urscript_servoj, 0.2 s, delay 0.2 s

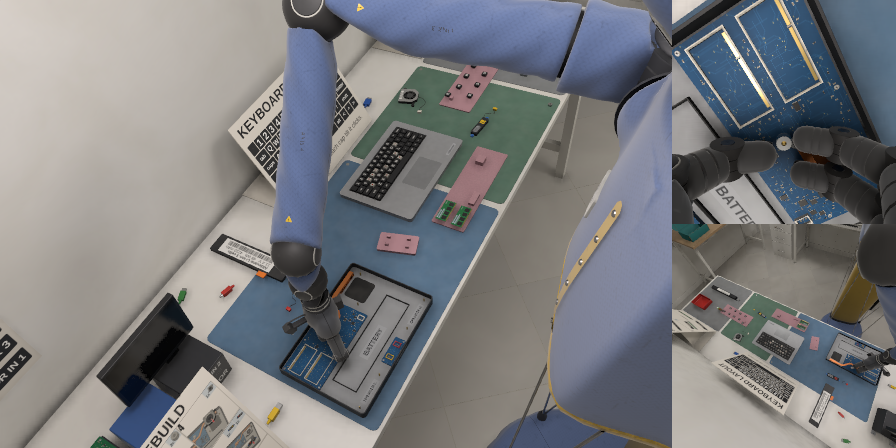R joints 100 3 -139 105 -43 -1 -128, 618 24 22, -2 -4 -100, 71 -70 2, 11, tips 0 -18 158, 15 16 160, -15 16 160. Torso joints 817. Base. Camera 207 581 1239, 33 -55 -77, -92 -35 -14
servoj([1.7382, 0.0482, -2.4280, 1.8376, -0.7539, -0.0161, -2.2390])
rq_move(236)
set_thumb([0.000, -0.018, 0.158])
set_index([0.015, 0.016, 0.160])
set_middle([-0.015, 0.016, 0.160])
set_torso([0.817])
set_base([0.000, 0.000, 0.0000])

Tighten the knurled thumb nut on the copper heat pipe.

servoj([1.7380, 0.0475, -2.4279, 1.8370, -0.7550, -0.0158, -2.2373])
rq_move(252)
set_thumb([0.000, -0.016, 0.159])
set_index([0.015, 0.011, 0.160])
set_middle([-0.015, 0.008, 0.160])
set_base([0.000, 0.000, -0.0001])
